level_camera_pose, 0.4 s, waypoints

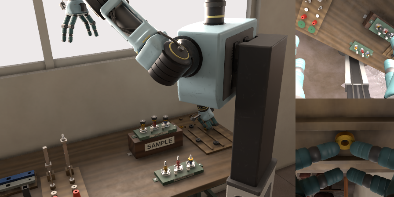R 306 755 1387, 30 95 13, -40 0 92, 10, tips 19 -13 108, 19 13 109, -19 10 107, -19 -10 107. L -273 171 1114, 0 100 0, 60 0 80, 112, tips 19 66 131, 19 -66 131, -19 -66 131, -19 66 131. Base. Camera 777, -2 37 93, 100 5 0
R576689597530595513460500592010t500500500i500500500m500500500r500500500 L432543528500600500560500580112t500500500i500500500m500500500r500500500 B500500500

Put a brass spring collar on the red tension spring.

R577680597530595513460500592000t500503499i500496498
